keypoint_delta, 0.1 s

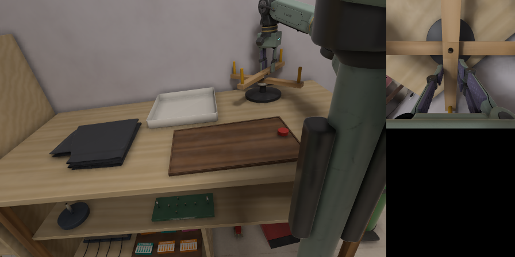R 296 296 951, 0 100 0, -69 0 72, 29. Base. Camera 417, -8 51 86, 99 15 0

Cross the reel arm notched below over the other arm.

R500510500481500520519500480 B500500500
